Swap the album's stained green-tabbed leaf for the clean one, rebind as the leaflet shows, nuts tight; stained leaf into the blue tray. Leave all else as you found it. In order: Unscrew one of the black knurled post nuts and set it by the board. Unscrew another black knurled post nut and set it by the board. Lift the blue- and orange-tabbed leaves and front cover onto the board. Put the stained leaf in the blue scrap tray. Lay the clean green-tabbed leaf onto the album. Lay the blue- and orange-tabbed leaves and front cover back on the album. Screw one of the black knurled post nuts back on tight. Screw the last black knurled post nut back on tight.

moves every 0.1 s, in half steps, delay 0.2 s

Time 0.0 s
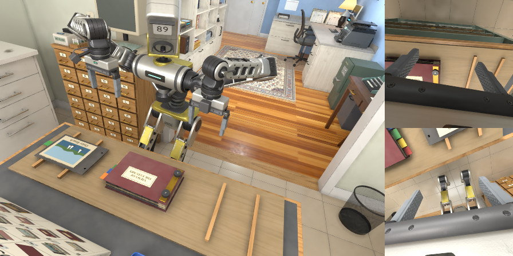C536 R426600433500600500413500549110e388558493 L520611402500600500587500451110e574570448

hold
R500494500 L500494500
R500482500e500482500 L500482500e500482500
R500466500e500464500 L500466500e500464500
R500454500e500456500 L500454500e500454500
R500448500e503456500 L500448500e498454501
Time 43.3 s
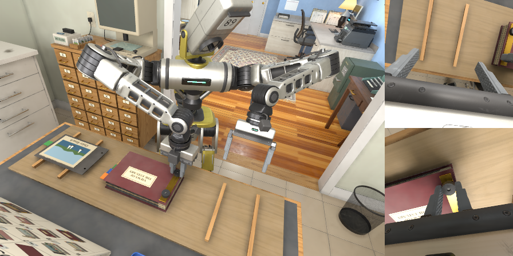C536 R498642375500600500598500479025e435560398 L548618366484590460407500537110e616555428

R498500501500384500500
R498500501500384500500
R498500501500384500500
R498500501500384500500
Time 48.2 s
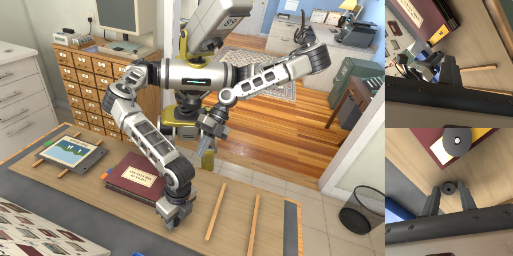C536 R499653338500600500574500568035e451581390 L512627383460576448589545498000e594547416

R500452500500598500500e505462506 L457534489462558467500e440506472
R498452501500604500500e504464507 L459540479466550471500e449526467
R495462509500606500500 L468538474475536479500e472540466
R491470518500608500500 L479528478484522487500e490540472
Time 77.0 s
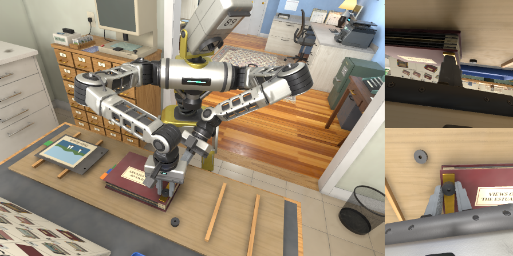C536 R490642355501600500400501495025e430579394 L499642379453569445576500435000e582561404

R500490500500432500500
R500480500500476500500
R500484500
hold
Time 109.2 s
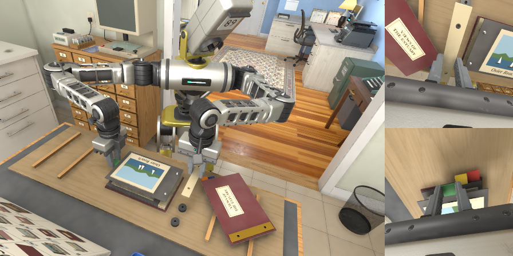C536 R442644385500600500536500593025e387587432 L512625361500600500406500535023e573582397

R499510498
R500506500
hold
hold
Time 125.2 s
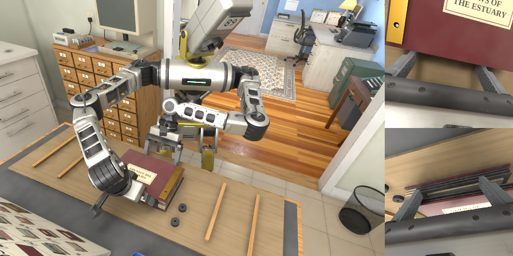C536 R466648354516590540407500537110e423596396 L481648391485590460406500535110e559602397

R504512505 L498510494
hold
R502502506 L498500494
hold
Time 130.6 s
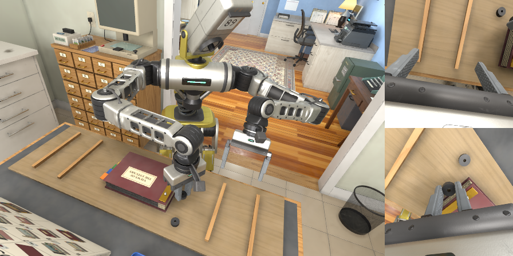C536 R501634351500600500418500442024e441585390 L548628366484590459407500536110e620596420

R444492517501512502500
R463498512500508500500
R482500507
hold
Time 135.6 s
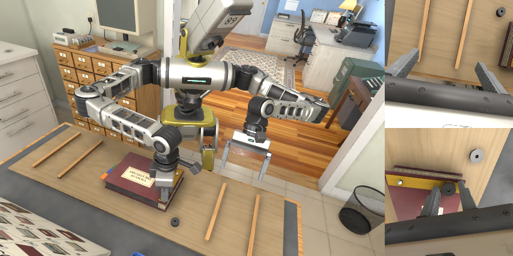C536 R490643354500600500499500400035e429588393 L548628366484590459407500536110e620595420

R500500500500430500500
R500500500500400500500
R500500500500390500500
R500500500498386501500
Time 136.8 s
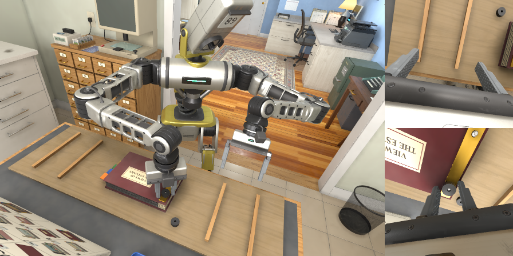C536 R490643354500600500589500545035e429589393 L548628366484590459407500536110e620595420

R500500500500388500500
R500500500500388500500
R501500502500388500500
R500500500500388500500e504494499
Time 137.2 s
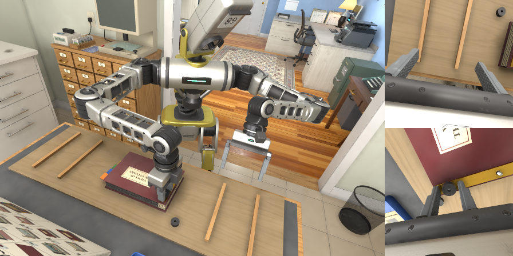C536 R490643354500600500525500597035e429589393 L548628366484590459407500536110e620595420

R500500500500388500500
R500500500500388500500
R500500500500388500500
R500500500500388500500
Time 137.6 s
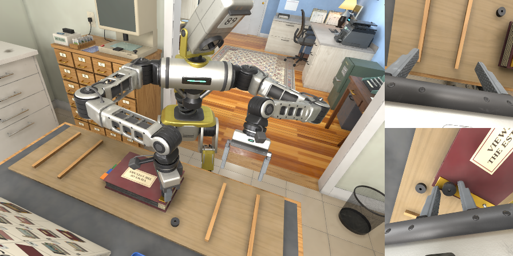C536 R490643354500600500444500583035e429589393 L548628366484590459407500536110e620595420

R500500500500386500500
R500500500500386500500
R500500500500388500500
R500500500500388500500
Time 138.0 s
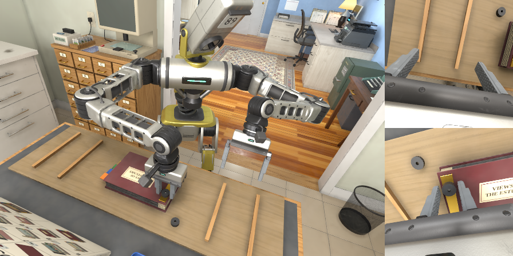C536 R490643354500600500401500512035e429589393 L548628366484590459407500536110e620595420

R500500500498388501500
R500500500498440501465
R500500500500530500500
R500500500500594500500
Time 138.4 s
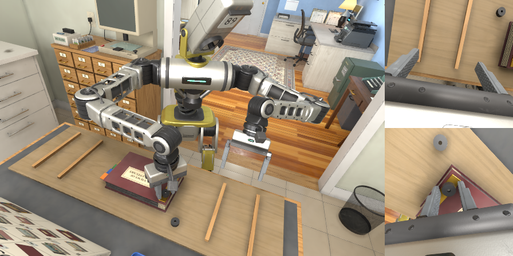C536 R490643354500600500422500438035e429589393 L548628366484590459407500536110e620595420

R500500500500614500500e503494500
R500500500502616499500
R500500500502616499500
R500500500500618500500
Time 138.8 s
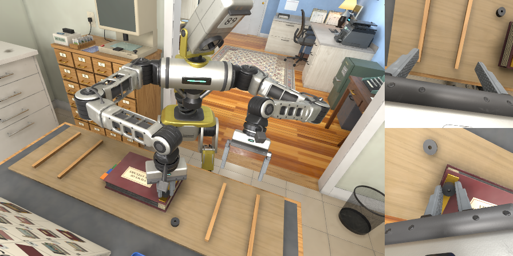C536 R490643354500600500400500499025e429589393 L548628366484590459407500536110e620595420

R500500500500618500500
R500500500500616500500
R500500500500616500500
R500500500500616500500
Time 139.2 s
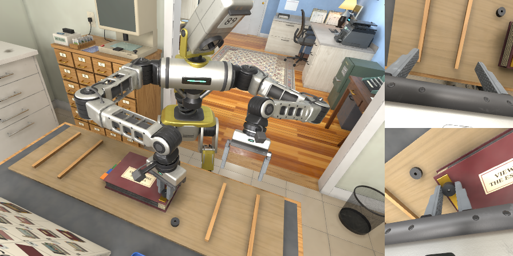C536 R490643354500600500436500577025e429589393 L548628366484590459407500536110e620595420

R500500500500616500500e498494501
R502500499500616500500
R502500499500616500500
R502500499500616500500
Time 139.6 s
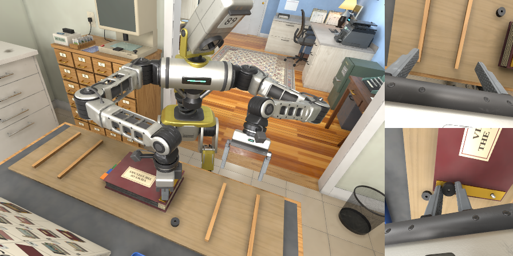C536 R490643354500600500517500598025e429588393 L548628366484590459407500536110e620595420

R502500499500616500500
R502500499500616500500
R500500497500616500500
R500500497500618500500
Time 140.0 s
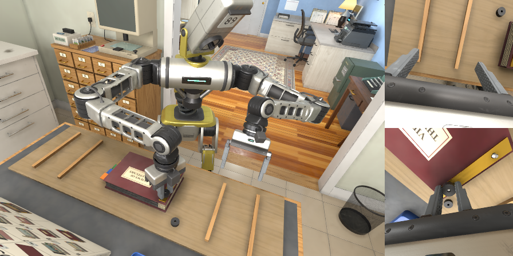C536 R490643354500600500587500550025e429589393 L548628366484590459407500536110e620595420

R500500497500618500500
R500502497500616500500e500492500 Le500502500
R499502498500616500500
R499502498500616500500
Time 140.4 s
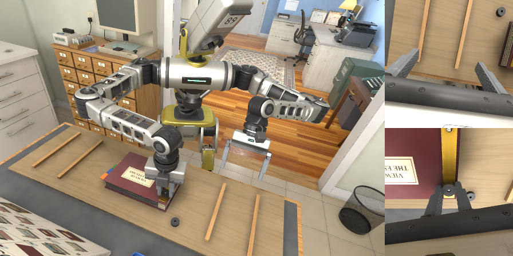C536 R490643354500600500594500465025e429588393 L548628366484590459407500536110e620595420

R499502498500616500500
R499502498500616500500
R499502498500616500500
R499502498500590500500
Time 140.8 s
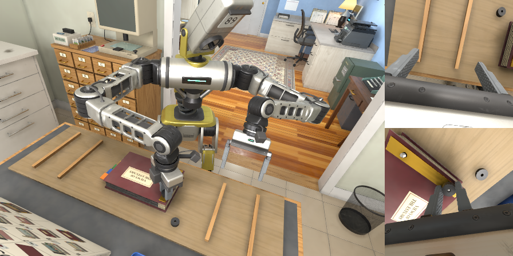C536 R490643354500600500533500406025e429588393 L548628366484590459407500536110e620595420

R499502498500544500500
R499502498500512500500
hold
hold
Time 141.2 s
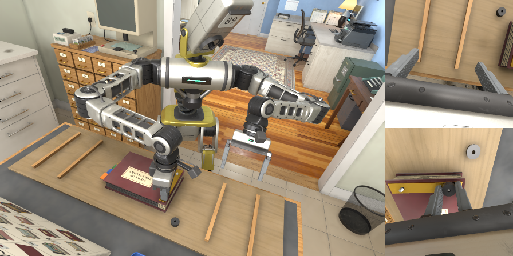C536 R490643354500600500482500402025e429588393 L548628366484590459407500536110e620595420

R499502498500500500510
hold
hold
hold
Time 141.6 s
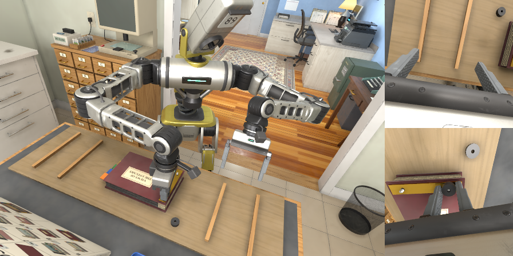C536 R490643354500600500481500402035e429588393 L548628366484590459407500536110e620595420

R501498502500472500500
R501498502500426500500
R500500500500394500500
R500500500500386500500
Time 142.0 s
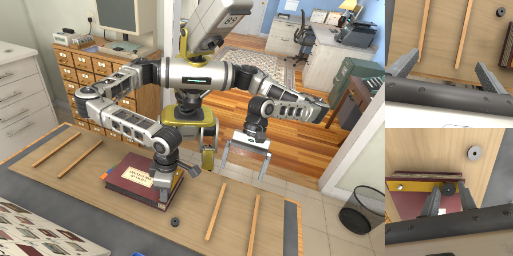C536 R490643354500600500507500400035e429588393 L548628366484590459407500536110e620595420

R500500500500384500500
R500500500500384500500
R500500500500384500500
R500500500500384500500
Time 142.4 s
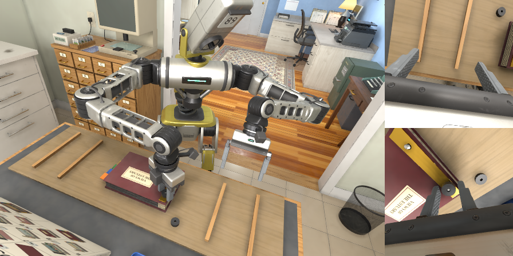C536 R490643354500600500581500441035e429589393 L548628366484590459407500536110e620595420

R500500500500384500500
R500500500500384500500
R501500502500384500500
R501500502500384500500e498496501
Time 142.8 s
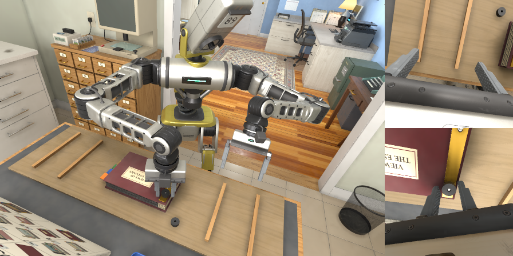C536 R490643354500600500597500524035e429589393 L548628366484590459407500536110e620595420

R500500500499382498500
R500500500499382498500 L500500500
R500502500500384500500
R500500500501384502500
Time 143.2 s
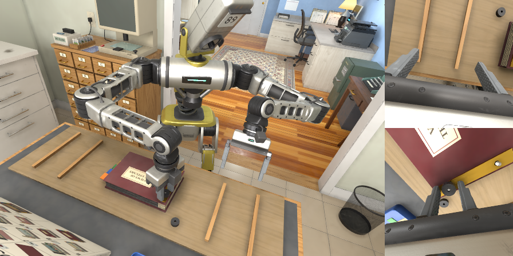C536 R490643354501600500543500590035e429589394 L548628366484590459407500536110e620595420

R500500500500384500500
R500500500500384500500
R499500498500384500500
R500500500500384500500
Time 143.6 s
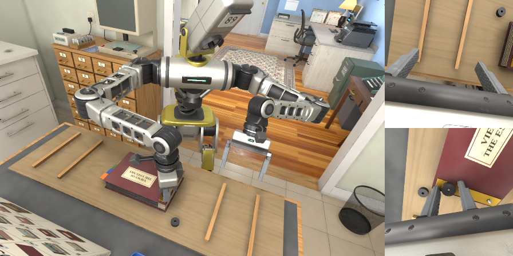C536 R490643354500600500458500591035e429589393 L548628366484590459407500536110e620595420

R500500500500384500500
R500500500500384500500
R500500500500384500500
R500500500500384500500
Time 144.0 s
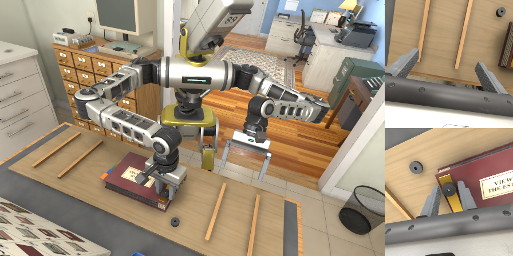C536 R490643354500600500403500526035e429589393 L548628366484590459407500536110e620595420

R500500500500384500500
R500500500500384500500
R500500500498436501465
R500500500498528501500
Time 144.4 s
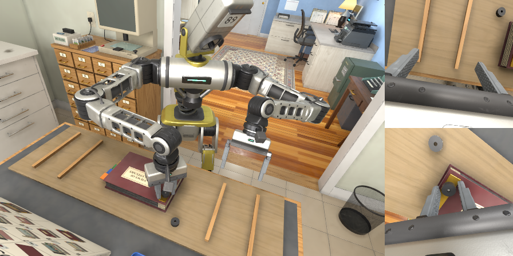C536 R490643354500600500418500442035e429589393 L548628366484590459407500536110e620595420

R500500500500594500500e500492500 Le499500498
R500500500500616500500
R500500500500616500500
R500500500500616500500
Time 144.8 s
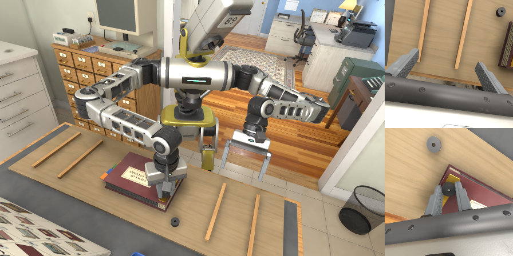C536 R490643354500600500401500488025e429589393 L548628366484590459407500536110e620595420

R500500500500616500500
R500500500500616500500
R500500500500616500500
R500500500500616500500
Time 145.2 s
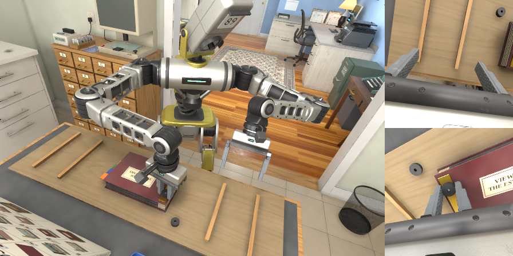C536 R490643354500600500427500568025e429589393 L548628366484590459407500536110e620595420

R500500500500616500500
R500500500499618498500
R500500500499618498500
R500500500500616500500e498494501
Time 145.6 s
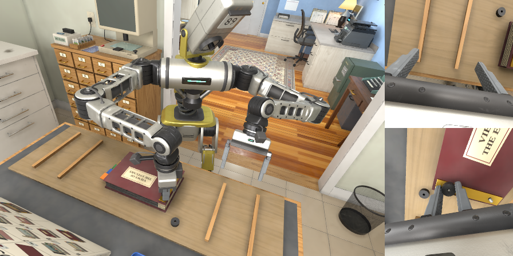C536 R490643354500600500506500600025e429589393 L548628366484590459407500536110e620595420

R500500500500616500500
R500500500500616500500
R499500498500616500500
R499500498500616500500
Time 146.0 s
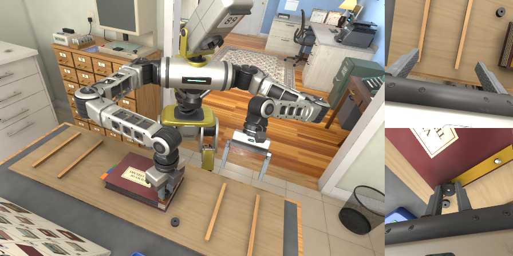C536 R490643354500600500581500559025e429588393 L548628366484590459407500536110e620595420

R499500498500616500500
R500500500500616500500
R500500500500616500500
R500500500500616500500
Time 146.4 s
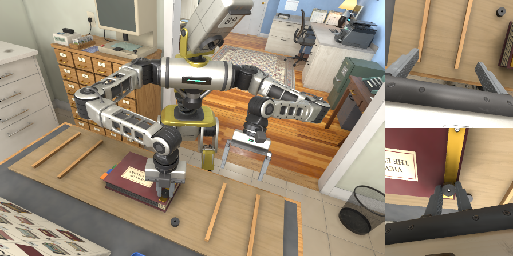C536 R490643354500600500597500476025e429589393 L548628366484590459407500536110e620595420

R500500500500618500500e503494500
R499500498500618500500
R499500498500616500500
R500500500500616500500
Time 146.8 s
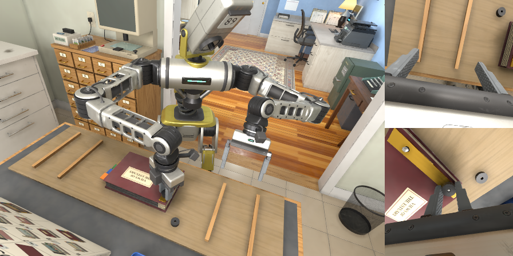C536 R490643354500600500543500410025e429588393 L548628366484590459407500536110e620595420

R500500500500590500500
R500500500500544500500
hold
hold
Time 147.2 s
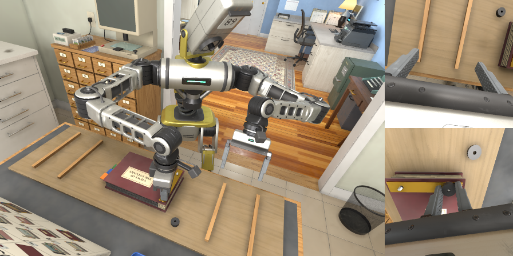C536 R490643354500600500482500402025e429588393 L548628366484590459407500536110e620595420

R500500500500500500510
R500500500500492500500
R500500500500450500500
R500500500500406500500
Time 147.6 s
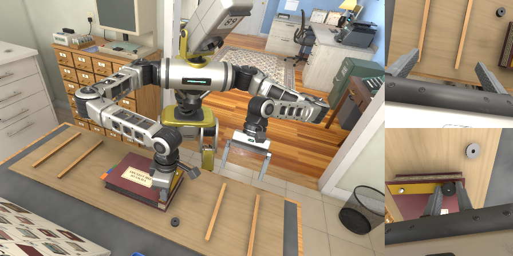C536 R490643354500600500484500401035e429588393 L548628366484590459407500536110e620595420

R500500500500388500500
R500500500500384500500
R500500500500384500500
R500500500500384500500
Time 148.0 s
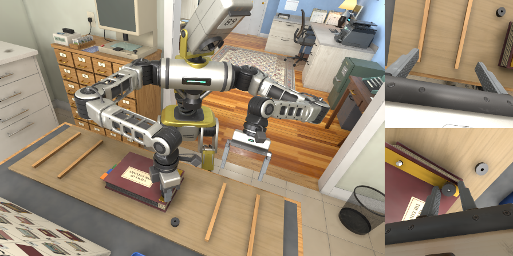C536 R490643354500600500558500418035e429589393 L548628366484590459407500536110e620595420

R500500500500384500500e500494500
R500500500500384500500
R500500500500384500500
R500500500500384500500
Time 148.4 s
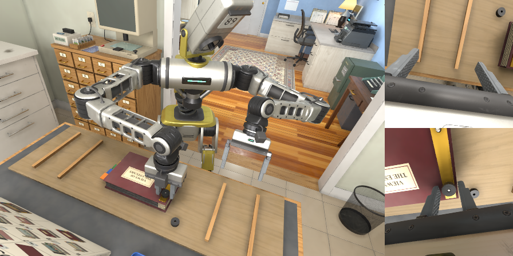C536 R490643354500600500600500492035e429588393 L548628366484590459407500536110e620595420

R500500500500384500500
R500500500500384500500
R500500500500384500500
R500500500500384500500
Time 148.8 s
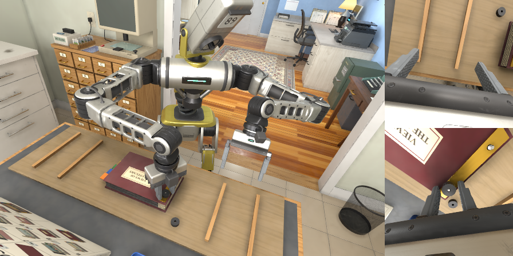C536 R490643354500600500570500571035e429589393 L548628366484590459407500536110e620595420

R500500500500384500500
R500500500500384500500
R500500500500382500500
R500500500500382500500
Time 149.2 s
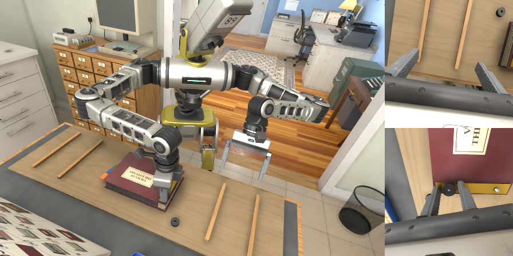C536 R490643354500600500490500600035e429589393 L548628366484590459407500536110e620595420

R500500500500384500500
R500498500500384500500
R500498500501384502500
R500500500501384502500
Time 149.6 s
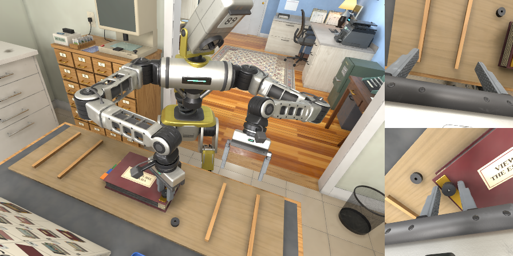C536 R490643354500600500417500555035e429589393 L548628366484590459407500536110e620595420

R500500500500384500500
R500500500500384500500
R500500500500384500500e502494499
R500500500500400500465
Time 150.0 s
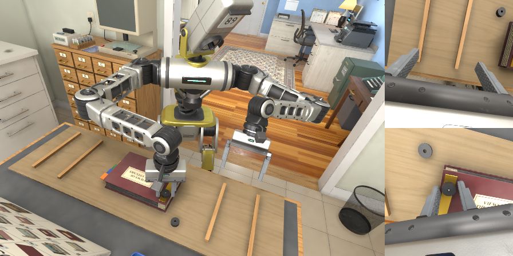C536 R490643354500600500404500472035e429589393 L548628366484590459407500536110e620595420

R500500500500482500500
R500502500500568500500
R500502500500608500500
R500502500500616500500
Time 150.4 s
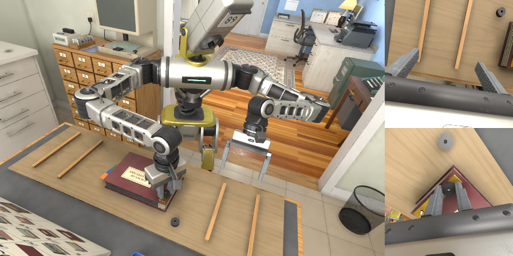C536 R490643354500600500410500456025e429589393 L548628366484590459407500536110e620594420

R500502500500616500500
R500502500500616500500
R500502500500616500500e500494500 Le499500498
R500502500500616500500
